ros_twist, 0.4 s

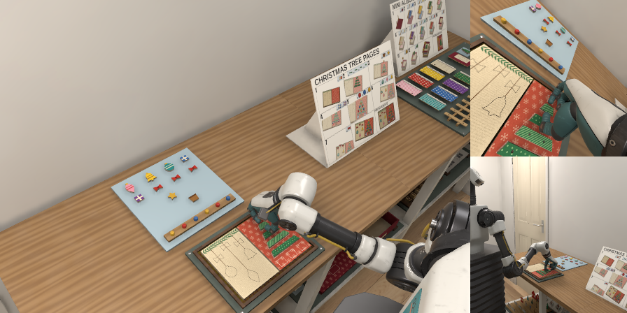R 392 -353 20, -16 7 -99, 91 -39 -17, 11, tips 18 28 107, 18 63 108, 7 45 63, -10 43 56, -22 42 51. Base. Camera 230 367 1008, 25 -66 -71, -90 -43 9

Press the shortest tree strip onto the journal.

twist: {linear: {x: -0.016, y: 0.003, z: 0.027}, angular: {x: 0.00, y: 0.00, z: 0.00}}
gripper: {position: 0.011}
thumb: {thumb_x: 0.000, thumb_y: 0.000, thumb_z: 0.000}
index: {index_x: -0.002, index_y: 0.004, index_z: -0.001}
middle: {middle_x: 0.000, middle_y: -0.001, middle_z: 0.008}
ring: {ring_x: 0.001, ring_y: -0.005, ring_z: 0.007}
little: {little_x: -0.002, little_y: 0.001, little_z: 0.005}
cmd_vel: {linear: {x: 0.000, y: 0.000}, angular: {z: 0.000}}
